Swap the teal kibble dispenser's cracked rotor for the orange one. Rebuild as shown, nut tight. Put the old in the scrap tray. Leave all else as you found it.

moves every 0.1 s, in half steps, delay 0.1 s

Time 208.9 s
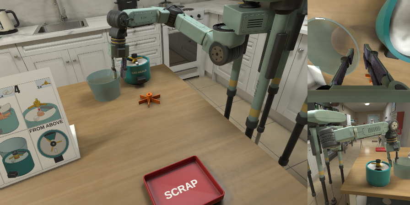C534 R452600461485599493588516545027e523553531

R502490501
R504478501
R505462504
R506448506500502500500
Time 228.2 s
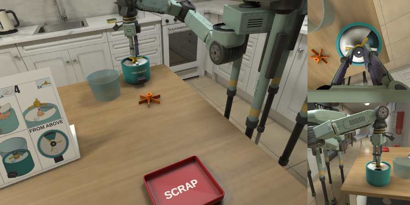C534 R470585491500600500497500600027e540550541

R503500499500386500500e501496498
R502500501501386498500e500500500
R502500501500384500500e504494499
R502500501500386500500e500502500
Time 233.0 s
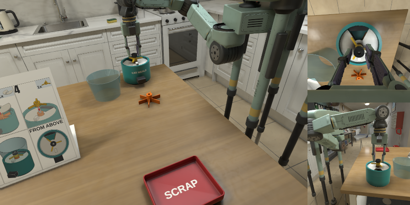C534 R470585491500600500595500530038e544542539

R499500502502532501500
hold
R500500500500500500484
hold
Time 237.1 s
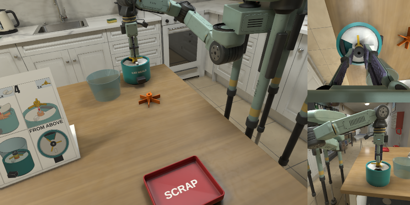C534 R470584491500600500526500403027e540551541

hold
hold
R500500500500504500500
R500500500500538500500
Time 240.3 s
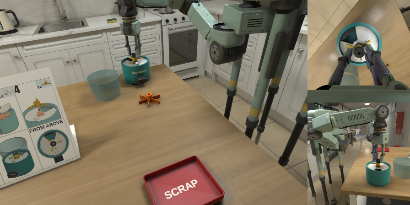C534 R470584491500600500592500461037e545539538

R500500500500500500484
hold
hold
hold
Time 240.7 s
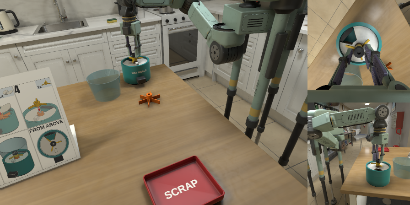C534 R470584491500600500590500457032e545539538

hold
hold
hold
R500500500500500500490
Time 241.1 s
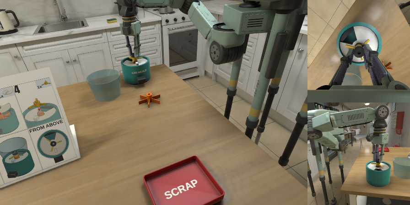C534 R470584491500600500590500457028e545539538

R500500500500496500500
R500500500500462500500
R500500500500418500500
R500500500500394500500e477548513
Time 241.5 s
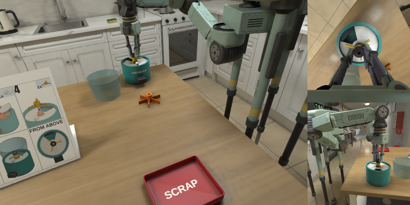C534 R470584491500600500594500467027e545540538

R501500498500386500500
R501500498500386500500
R501500498500384500500e493514502
R501500498500388500500
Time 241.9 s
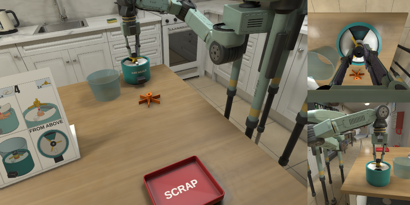C534 R470584491500600500589500545027e540549541

R503500499500384500500e503494499
R502500501500386500500
R502500501500384500500e503494499
R502500501500384500500e498502499
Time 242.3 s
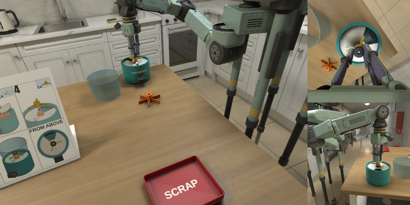C534 R470584491500600500528500596027e540550541

R502500501500384500500e503494499
R502498501500386500500e497504501
R502498501500384500500e504498501
R502498501500384500500e498502499
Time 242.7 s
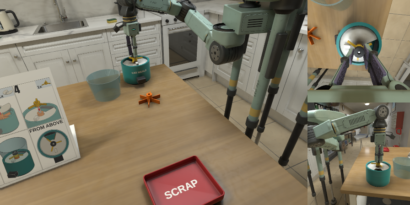C534 R470584491500600500448500585027e541550541

R502498501500384500500e501496498
R502498501500384500500e501496498
R502498501500386500500e503494499
R502498501500384500500e498500499
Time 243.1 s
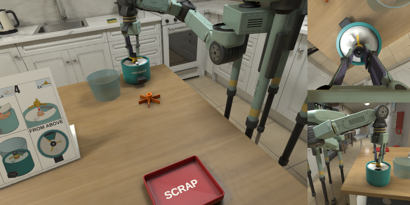C534 R470584491500600500402500518027e541550541

R502498501500384500500e500500500
R500498500500384500500e498500499
R500498500500384500500e498500499
R500498500500384500500e498502499
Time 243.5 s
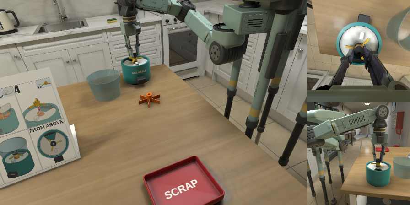C534 R470584491500600500420500440027e541550541

R500498500500386500500e500500500
R500498500500388500500e495512503
R499500502500388500500e498500499
R500500500500424500500
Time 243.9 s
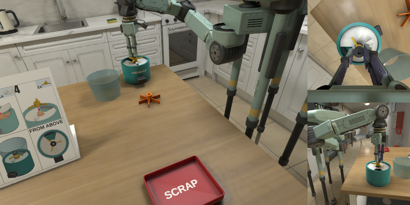C534 R470584491500600500492500400027e540551541

R500496500500466500500
R500496500
hold
hold
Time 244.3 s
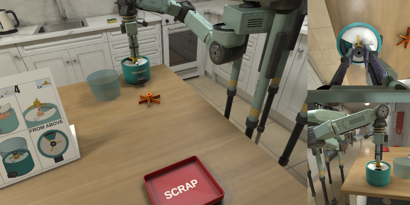C534 R470584491500600500526500403027e540551541

hold
R500490500
R504476499500502500500
R519460500500514500500e516468495
R538452500502528501500
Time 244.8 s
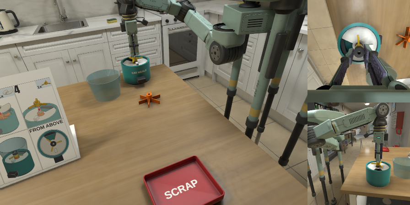C534 R470582491500600500526500403027e540549541

R568462499500542500500
R591484498500554500500
R597514500499558497500
R593540499499560497500e585506524
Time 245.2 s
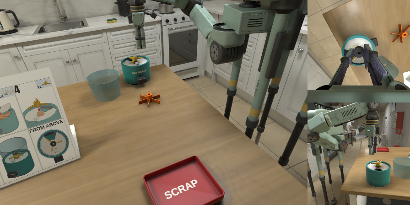C534 R480574491499600500502500400027e552542542

R582564500499562497500e577520523
R570580500499562497500e563530521
R553592499499562497500
R539598498498562499500
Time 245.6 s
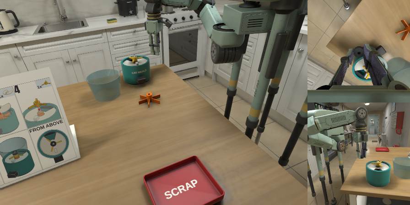C534 R500586491500600500455500411027e568545547

R525598500500558500500
R519598500500556500500
R510580501499540502500
R504560499499522502500
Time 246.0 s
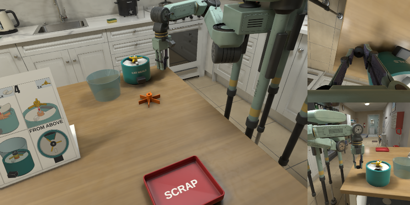C534 R507607491501600500421501438027e575548548

R502538501
R500524500e498500499
Re500498500
R500502500
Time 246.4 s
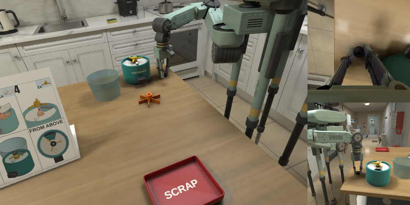C534 R507616491500600500416500446027e576550549

hold
hold
R500500500500500500514
hold
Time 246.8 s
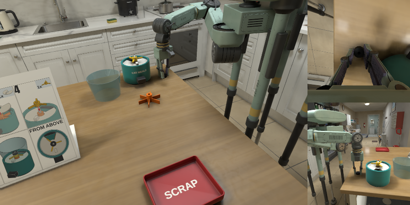C534 R507617491500600500416500446027e576550549

hold
hold
R500498500
R500490500
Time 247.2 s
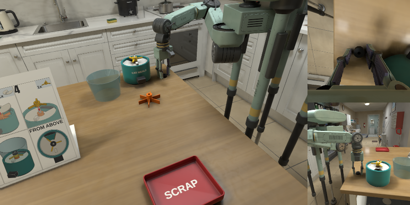C534 R507617491500600500416500446041e576550549

R498476499500502500500
R498454499500514500500e497504501
R496430501500530500500e498498499
R491414501500546500500e497472489
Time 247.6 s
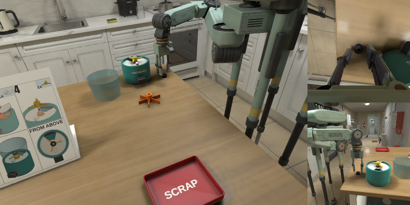C534 R507611491500600500414500450041e576550549

R483406501500558500500e487468487
R471406499500564500500e466476489
R456410500501566498500e447482489
R439422501501566498500e431484486
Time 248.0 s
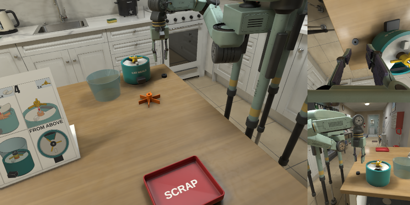C534 R502590491499600500400499492041e573545547

R425436498500566500500e419492484
R411460500500566500500e416494481
R403482500500564500500e422484474
R405502500502558501500
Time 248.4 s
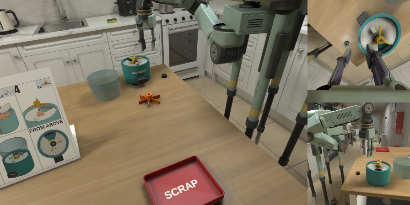C534 R486578491500600499408501539041e557543544

R420512499501548503500
R443514500501530503500
R464512501499516502500
R483506501
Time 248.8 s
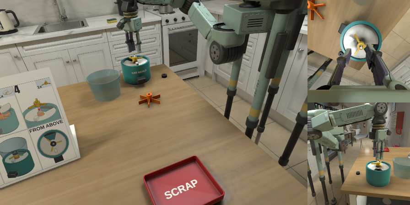C534 R471580491501600500423501563041e546539538

R494502500
hold
hold
R500508500
R500514500
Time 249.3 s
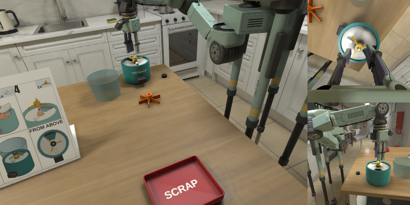C534 R470581491500600500424500565041e545539538

R500526500
R500532500
R500528500500502500500
R500518500
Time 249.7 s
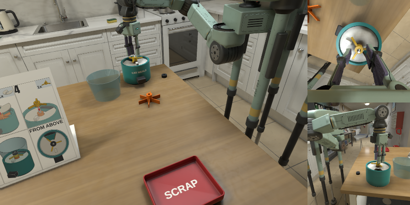C534 R470586491500600499424500565041e545542539

R500510500
hold
hold
R500500500500500500475
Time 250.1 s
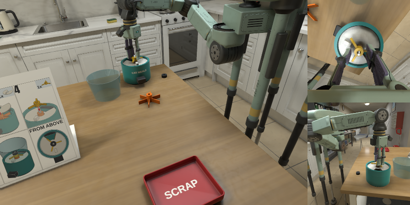C534 R470588491500600500424500565041e545543540

hold
hold
hold
hold
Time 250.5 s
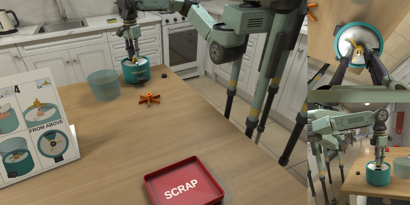C534 R470588491500600500424500565030e545543540

hold
hold
hold
R500500500500500500490
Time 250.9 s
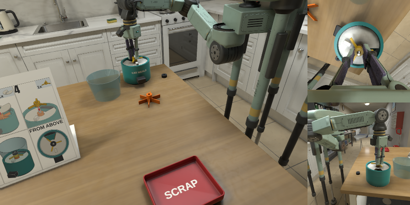C534 R470588491500600500424500565023e545543540

hold
hold
hold
hold
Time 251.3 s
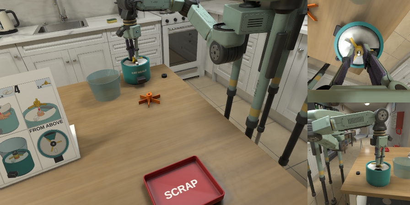C534 R470588491500600500424500565022e545543540

R500486500
R500472500
R500452500
R503438499502502501500
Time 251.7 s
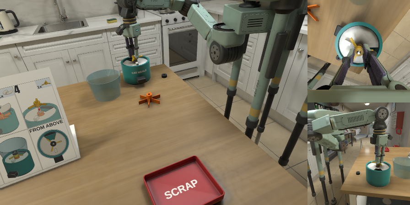C534 R470585491500600499424500565022e545541539

R513430487502514501500e501470484
R525434475500526500500e497482489
R543462457501534498500e498502499
R559494442501540498500e504508506
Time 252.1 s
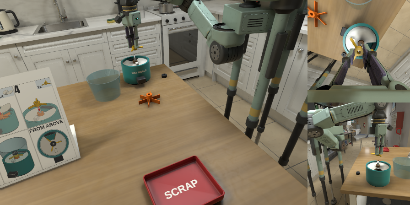C534 R473572488499600500431499572022e545536536

R567526436501544498500e515502507
R571548433498550499500e509514511
R565566437498550499500e508516513
R557580443498550499500e500522513
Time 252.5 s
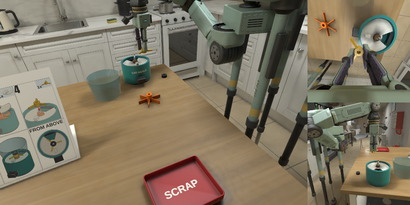C534 R486575476499600501457499590022e547538538

R552588452498550499500e489532513
R545594458498548499500e476550515
R535598465498548499500e479542512
R526598473498546499500
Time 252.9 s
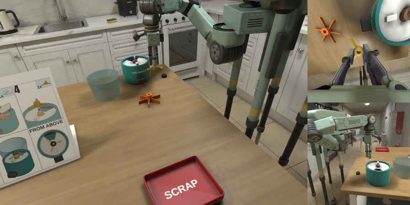C534 R497593465499600501491499600022e545544540

R518588483498534499500
R509568492500520500500
R503544499
R500526500
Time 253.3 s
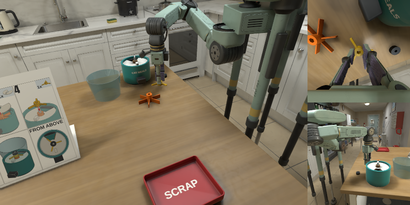C534 R501611461500600501516499599022e542548541

R500512500
hold
hold
R500500500498500499515
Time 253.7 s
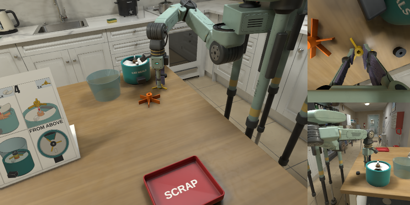C534 R501615461500600501517499598022e542548541

hold
hold
hold
hold
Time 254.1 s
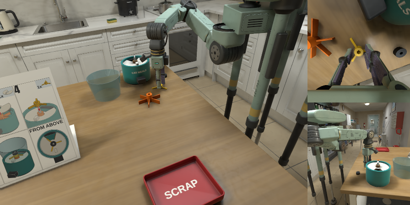C534 R501615461500600500517500598034e542549541

hold
R500498500
R500488500
R500474500500504500500e503494499
R497448501502514501500e497504501
